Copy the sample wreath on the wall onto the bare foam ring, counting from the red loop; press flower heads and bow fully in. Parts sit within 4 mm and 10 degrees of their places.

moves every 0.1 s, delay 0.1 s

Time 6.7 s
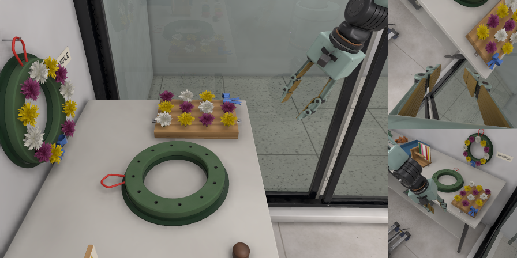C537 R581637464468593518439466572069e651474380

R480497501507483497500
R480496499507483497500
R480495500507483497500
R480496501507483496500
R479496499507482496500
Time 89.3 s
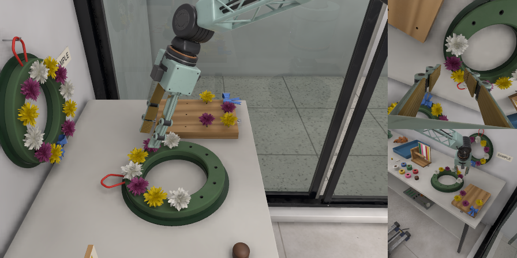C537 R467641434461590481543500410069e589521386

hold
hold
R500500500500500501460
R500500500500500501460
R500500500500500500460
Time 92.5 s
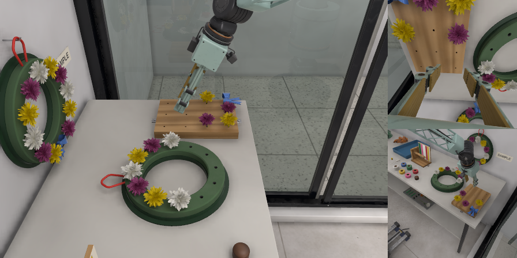C537 R496636478458591508478498402068e607510396

R528503543501520499500
R525502537502519499500
R521502530502517499500
R518504527502512498500
R518507527501507498500
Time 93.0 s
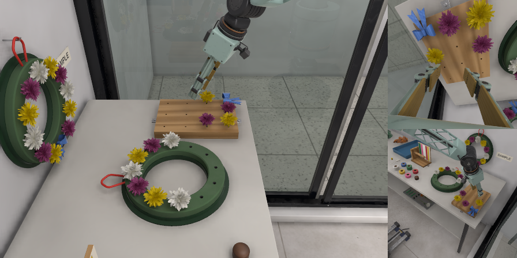C537 R508637496463591520450499413068e612511401

R516509525
R514508521
R508505513
R503503505501500500500
hold
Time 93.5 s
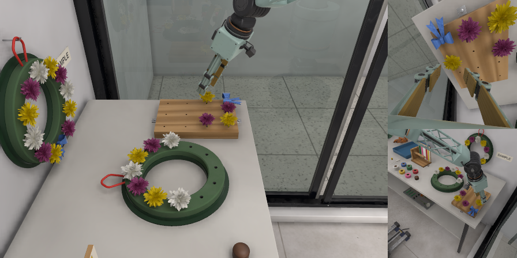C537 R514641505464591520449499414068e613515406

R500500499
R500501500
R500508500
R501516500
R501520499
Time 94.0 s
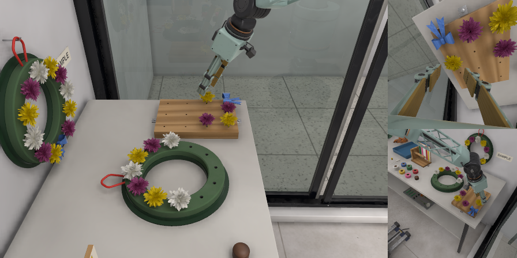C537 R514643505465591521449500414068e613515406

R500517499
R500514499
R500513500
hold
R500503500
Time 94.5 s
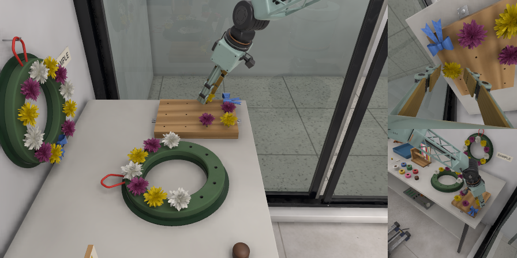C537 R514651505464591521448500414068e611518408

hold
R500500500500500500488
hold
hold
hold
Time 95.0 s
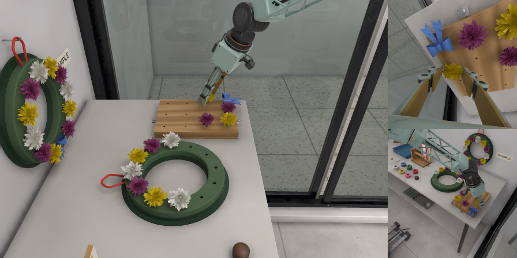C537 R514651505464591521448500414057e611518408

hold
hold
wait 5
R500490500
R500479500
R500466499
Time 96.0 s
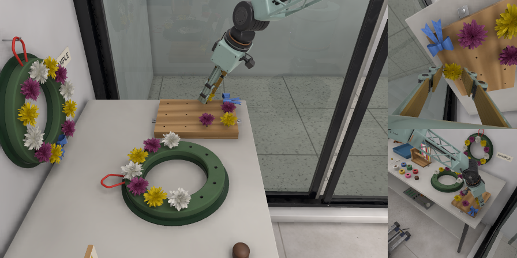C537 R514645505464591521449500414057e612516407

R499462496
R496462484
R493466470
R490479457500501500500
R489492450
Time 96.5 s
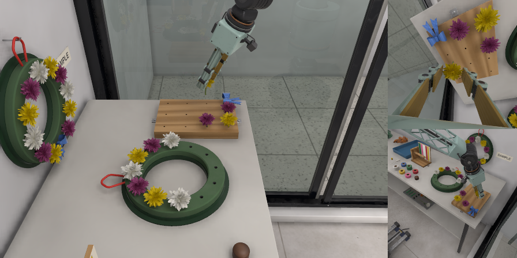C537 R511630491464591522448500415057e615504396

R487500447499501499500
R487500447499501499500
R488499448499501499500
R488500447499501499500
R488499447
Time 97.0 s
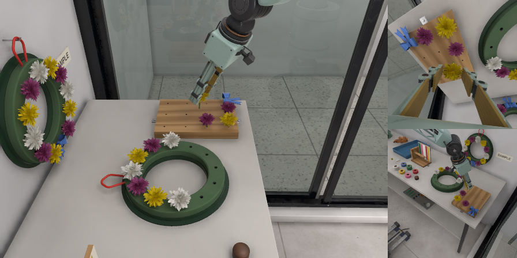C537 R505630464465591523446501416057e613494380

R487500447499501499500
R488501449
R489503451498501500500
R491510462
R494517473
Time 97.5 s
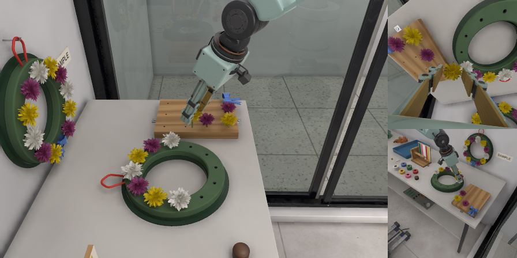C537 R499632440465591524444500417057e610488366

R496524487
R499523495
R500514499
hold
R500499500500500500500
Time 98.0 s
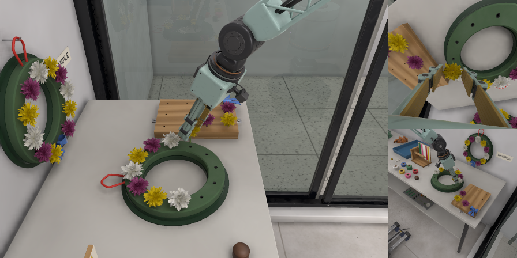C537 R499640438465591523444500417057e607491367

hold
hold
R500506500
R501512499
R500516500
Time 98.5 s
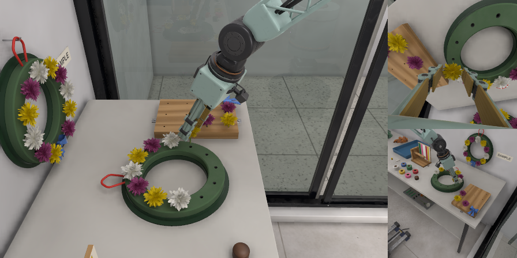C537 R499642438465591523444500417058e606492367

R500513500
R500512501
R499512501
R499508500
hold
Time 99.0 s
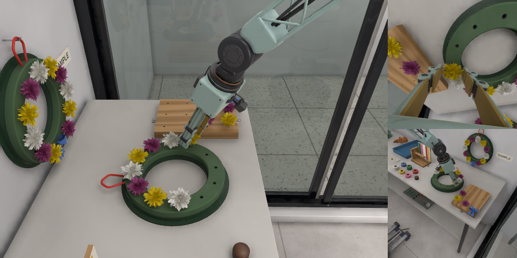C537 R499648438465591523444500417058e603495369

hold
hold
R500501500500500500511
hold
hold
hold
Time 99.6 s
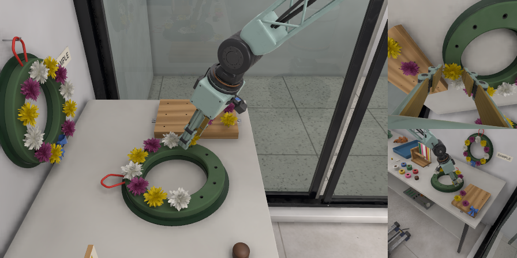C537 R499648438465591523444500417062e603495369

hold
hold
R500498500
R499491501
R498483502
R496480503
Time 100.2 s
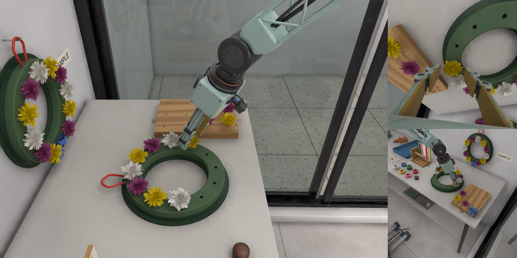C537 R499646438465591523444500417069e604494368

R493483505
R495491504
hold
R500500500
R500500499500500500460
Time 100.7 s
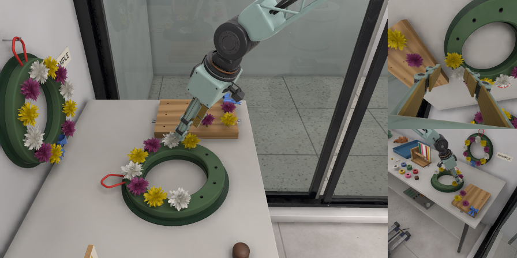C537 R497641440465591523444500417069e605493368

R500500500500500500460
R500500500500500500460
R500500500500500500460
R500500500500500500467
hold
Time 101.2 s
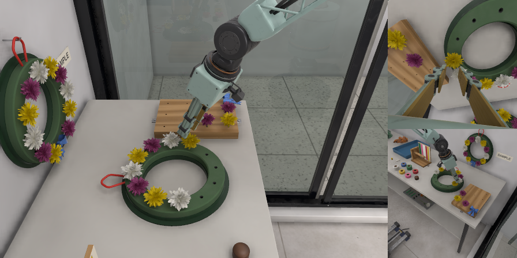C537 R497641440465591523444500417029e605493368

hold
hold
R500501500
R500506500
R500511500
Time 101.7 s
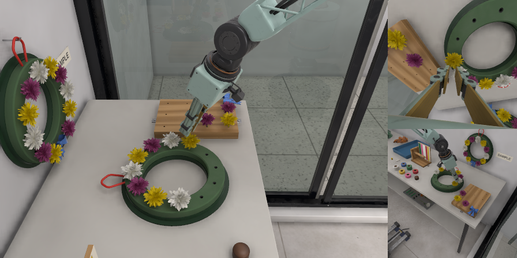C537 R497642440466591523444500417018e605494368

R500513500
R500510500
R500509499
R499512500
hold
